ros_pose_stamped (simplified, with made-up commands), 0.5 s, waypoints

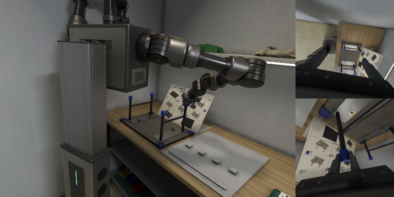R 488 -275 222, 55 45 -70, -64 77 0, 26. L 450 260 644, 0 0 -100, 90 -44 0, 110. Base. Camera -601 -594 573, 83 47 -29, 51 -86 6
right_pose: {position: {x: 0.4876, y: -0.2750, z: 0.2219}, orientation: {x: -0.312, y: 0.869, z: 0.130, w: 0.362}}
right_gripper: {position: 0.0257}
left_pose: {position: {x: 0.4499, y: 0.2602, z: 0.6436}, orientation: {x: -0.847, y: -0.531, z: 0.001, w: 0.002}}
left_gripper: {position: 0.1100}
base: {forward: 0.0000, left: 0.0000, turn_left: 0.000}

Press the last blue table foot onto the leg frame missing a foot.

right_pose: {position: {x: 0.4869, y: -0.2753, z: 0.2068}, orientation: {x: -0.312, y: 0.870, z: 0.129, w: 0.360}}
right_gripper: {position: 0.0000}
left_pose: {position: {x: 0.4499, y: 0.2599, z: 0.6436}, orientation: {x: -0.847, y: -0.531, z: 0.001, w: 0.002}}
base: {forward: 0.0001, left: 0.0000, turn_left: 0.000}
